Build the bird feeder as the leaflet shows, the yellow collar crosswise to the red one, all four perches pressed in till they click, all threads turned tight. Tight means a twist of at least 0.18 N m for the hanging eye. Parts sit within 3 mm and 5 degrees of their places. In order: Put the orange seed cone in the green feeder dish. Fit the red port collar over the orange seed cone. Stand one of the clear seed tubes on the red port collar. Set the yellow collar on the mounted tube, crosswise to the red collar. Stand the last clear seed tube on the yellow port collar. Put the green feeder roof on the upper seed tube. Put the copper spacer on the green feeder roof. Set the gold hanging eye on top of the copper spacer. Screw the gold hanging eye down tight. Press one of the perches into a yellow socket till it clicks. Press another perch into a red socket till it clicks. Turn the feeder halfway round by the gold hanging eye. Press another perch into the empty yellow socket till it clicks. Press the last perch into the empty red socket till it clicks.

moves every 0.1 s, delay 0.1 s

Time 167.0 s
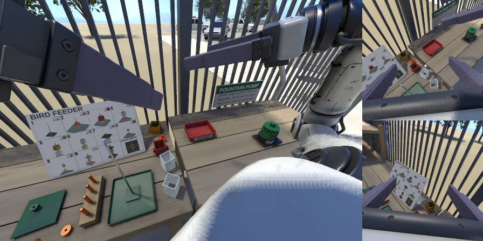C538 R510514332416529546547497588128e599561319 L475520293524561575595501470128e403527235 E458538

B500500524
B500500518
R501500500 L501500500 B500500512
hold
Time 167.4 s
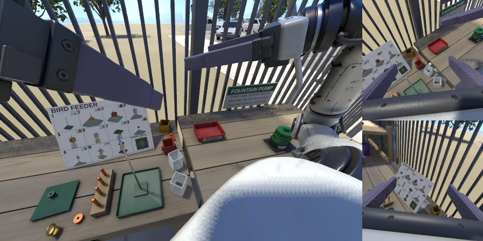C538 R510514332416529546547497588128e598561319 L475520293524561575595501470128e403527234 E458538

hold
hold
hold
hold
E506503
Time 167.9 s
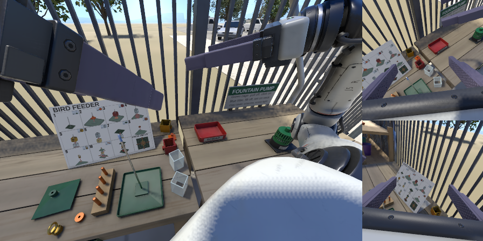C538 R511514332416529546547497588128e597561320 L476520293523562575595501470128e403527234 E458538

E527514
E558531
E586545
E598552
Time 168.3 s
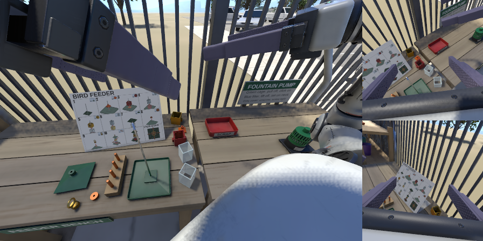C542 R526513330423529557559497581128e610559306 L485518296534562571590501456128e405525249 E467543

E588546
E558531
hold
hold
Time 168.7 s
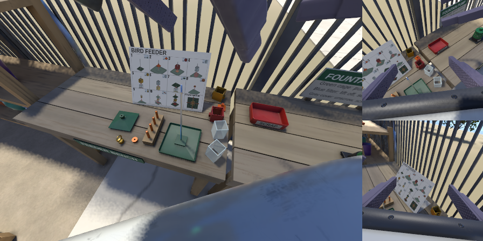C552 R557509319446529579582497557128e629556269 L508515300555562556571501430128e417521281 E486553

hold
hold
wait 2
R502503503499499500460 L495500503
R504508507499497499460 L489500507
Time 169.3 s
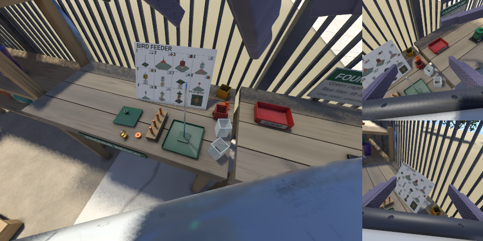C553 R561509317449529581584497554128e630555264 L511514300557562554568501427128e418521285 E488554

R506514514498495498460 L481500513
R508520519497492497500 L474500517
R510528524495490496460 L471500519
R511535527494489495460 L472500518
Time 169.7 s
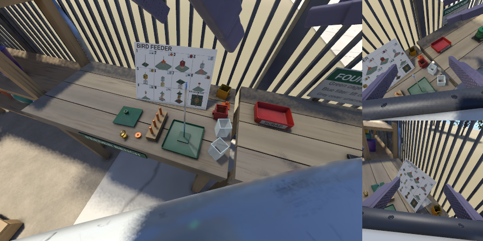C553 R563514323443533576579496561101e628562264 L503514305557561554568501427128e412525283 E488554

R510539528495488494460 L479500514
R509542528495488494481 L486501509
R507544526495488495500 L493500504
R505545524495489495500 L498500501
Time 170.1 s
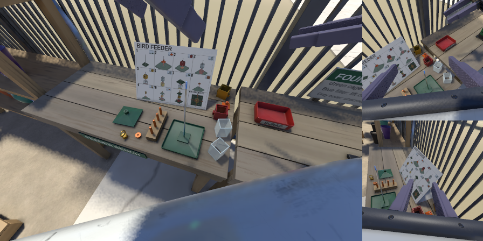C553 R567531335434544561566496575046e624569263 L493514311558561554568501427128e405529280 E488554

R504546522496489495500
R503547521496490495500
R501548520497491495500
R501548520497491495500
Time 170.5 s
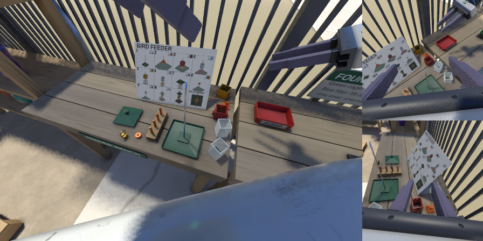C553 R569552345427552545552498586046e623571263 L493514312557561554568501427128e405529280 E488554

R501548520497492495500
R501548520498493495500
R502548520498494496500
R502548520498494496500
